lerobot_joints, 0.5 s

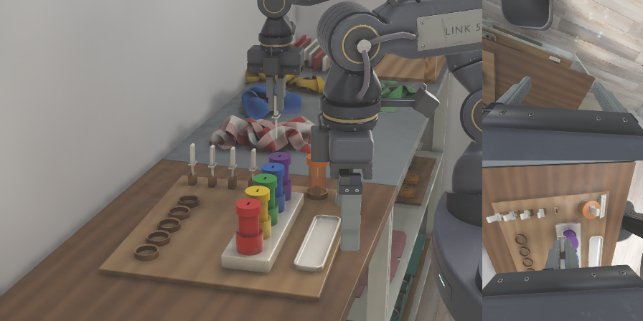R joints 12 20 4 86 -23 73 -79, 471 -345 232, 0 -2 -100, -98 21 0, 7. L joints 10 -1 -3 91 -20 85 -12, 361 380 325, 0 0 -100, 0 100 0, 110. Torso joints 586. Base. Camera 416 1267 758, 8 -92 -37, -100 -7 -2
{"right_j1.pos": 11.8, "right_j2.pos": 19.7, "right_j3.pos": 4.1, "right_j4.pos": 85.9, "right_j5.pos": -23.2, "right_j6.pos": 72.8, "right_j7.pos": -79.4, "right_grip.pos": 7, "left_j1.pos": 10.0, "left_j2.pos": -0.9, "left_j3.pos": -2.8, "left_j4.pos": 91.3, "left_j5.pos": -19.6, "left_j6.pos": 85.3, "left_j7.pos": -11.9, "left_grip.pos": 100, "t1.pos": 586.1, "forward.pos": 0.0, "left.pos": 0.0, "turn_left.pos": 0.0}

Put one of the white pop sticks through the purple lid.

{"right_j1.pos": 6.5, "right_j2.pos": 17.9, "right_j3.pos": 5.8, "right_j4.pos": 89.1, "right_j5.pos": -23.9, "right_j6.pos": 74.4, "right_j7.pos": -72.1, "right_grip.pos": 5, "left_j1.pos": 10.0, "left_j2.pos": -0.8, "left_j3.pos": -2.9, "left_j4.pos": 91.3, "left_j5.pos": -19.6, "left_j6.pos": 85.2, "left_j7.pos": -11.9, "left_grip.pos": 100, "t1.pos": 586.1, "forward.pos": -0.1, "left.pos": 0.0, "turn_left.pos": 0.0}
